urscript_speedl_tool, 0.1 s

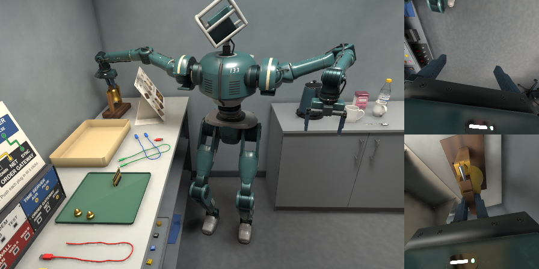R -622 558 1705, 4 97 26, -99 0 16, 18. L 451 513 927, 0 100 0, 95 0 -32, 110. Base. Camera 750, -2 49 87, 100 4 0

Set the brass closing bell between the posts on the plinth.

speedl(in_tool([-0.003, 0.008, 0.009, 0.00, 0.00, 0.00]), a=5) # right
rq_move(254) # right
speedl(in_tool([0.000, 0.000, 0.000, 0.00, 0.00, 0.00]), a=5) # left
rq_move(0) # left
set_base([0.000, 0.000, 0.00])
